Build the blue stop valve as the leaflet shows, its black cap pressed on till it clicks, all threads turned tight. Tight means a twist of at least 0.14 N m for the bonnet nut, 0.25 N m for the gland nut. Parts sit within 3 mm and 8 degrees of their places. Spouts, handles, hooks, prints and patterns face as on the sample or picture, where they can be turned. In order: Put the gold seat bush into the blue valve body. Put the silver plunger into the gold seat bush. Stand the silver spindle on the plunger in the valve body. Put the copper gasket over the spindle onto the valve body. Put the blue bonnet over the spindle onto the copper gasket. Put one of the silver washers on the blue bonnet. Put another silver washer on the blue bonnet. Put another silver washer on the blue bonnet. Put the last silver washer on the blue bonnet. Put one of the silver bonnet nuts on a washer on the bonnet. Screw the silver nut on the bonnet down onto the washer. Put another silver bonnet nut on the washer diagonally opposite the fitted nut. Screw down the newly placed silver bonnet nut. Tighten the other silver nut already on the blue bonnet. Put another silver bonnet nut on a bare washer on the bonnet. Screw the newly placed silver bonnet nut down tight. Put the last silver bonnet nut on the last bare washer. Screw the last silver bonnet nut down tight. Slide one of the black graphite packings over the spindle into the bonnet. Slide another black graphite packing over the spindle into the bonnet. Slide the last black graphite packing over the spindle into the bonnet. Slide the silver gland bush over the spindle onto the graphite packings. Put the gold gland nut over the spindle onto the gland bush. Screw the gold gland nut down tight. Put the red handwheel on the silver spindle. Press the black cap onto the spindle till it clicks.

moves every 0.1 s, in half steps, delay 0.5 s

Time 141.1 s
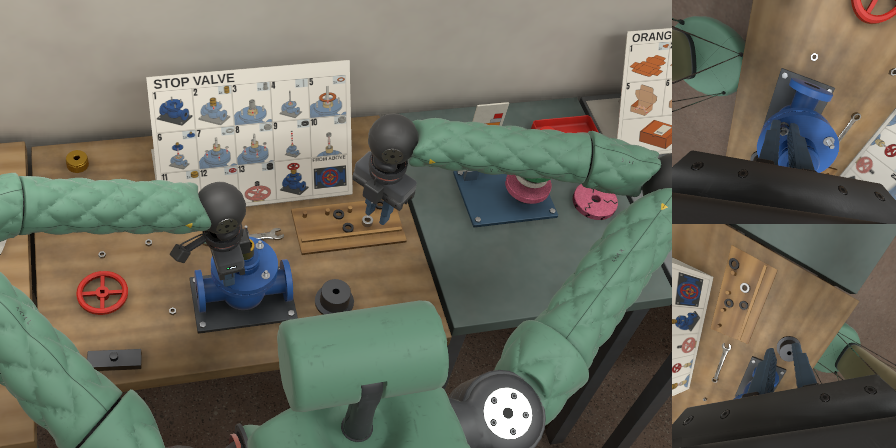C552 R555864535500600500578500437023e679807515 L485880506507600501486500599014e374784453

L499496496500394500500e516470500
L499496496500390500500
L499498496500392500500e523468507
L499498496500392500500
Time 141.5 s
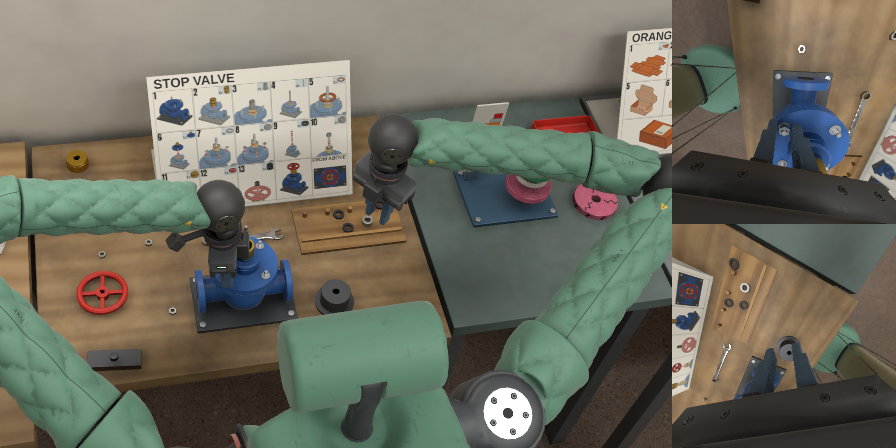C552 R555864535500600500578500437023e679807515 L485880506507600501484500599020e374784453

L500496498500388500500e530466512
L500498498500386500500
L500498498500392500500e534468514
L502498498500402500500
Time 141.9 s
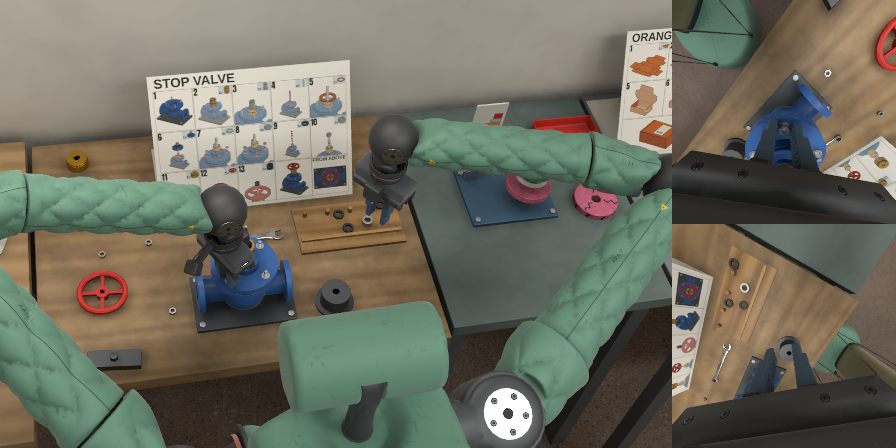C552 R555864535500600500578500437023e679807515 L485880505505600505421501561020e378777452

L500496498500434500500
L499496496500468500500
L498498496
hold
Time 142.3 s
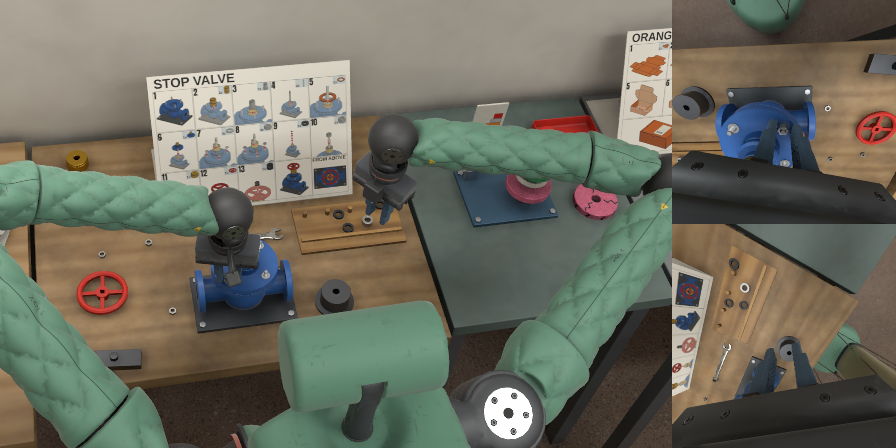C552 R555864535500600500578500437023e679807515 L486880505500600507401500487020e384769453

hold
hold
L500498498500500500489
L500498498500504500500
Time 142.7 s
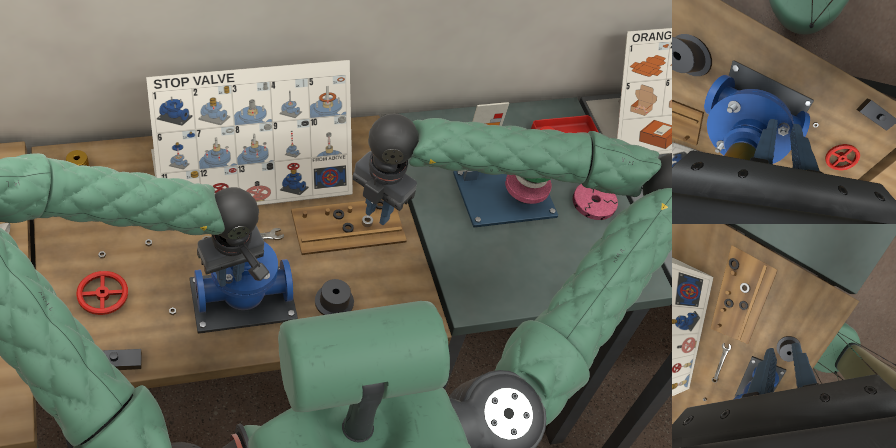C552 R555864535500600500578500437023e679807515 L486879505497600506410500457020e386766454

L498498498500538500500e493516505
L498498498500576500500
L496496499502600500500e471540498
L496496499502610500495
L498496498502610500504e472544500
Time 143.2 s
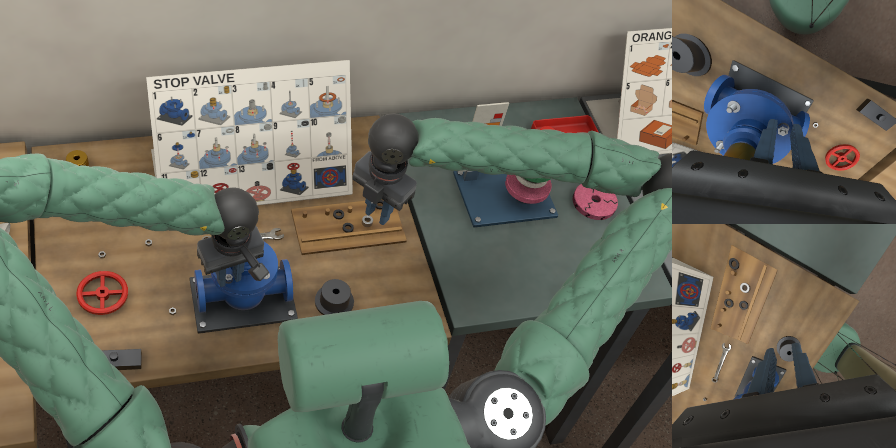C552 R555864535500600500578500437023e679807515 L486880505497600506409500458014e386766454

L498496498500608500500
L498496498500608500500e478542503
L498496498500610500500
L498496498502608500500e485538506
